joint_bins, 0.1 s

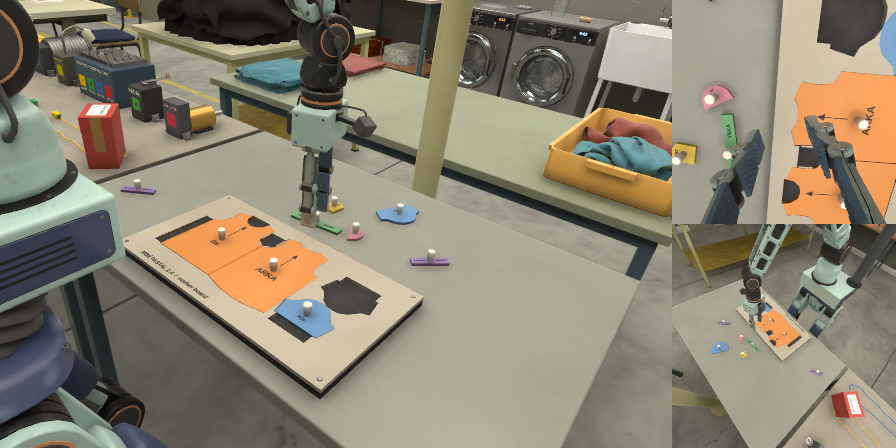R joints -2 38 -14 116 18 28 44, 454 -75 83, -1 0 -100, -94 -34 1, 50. Torso joints 387. Base. Camera -113 -548 498, 68 51 -52, 63 -77 7

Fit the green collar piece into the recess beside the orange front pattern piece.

122 135 128 117 128 132 134 92 128 128 128 128
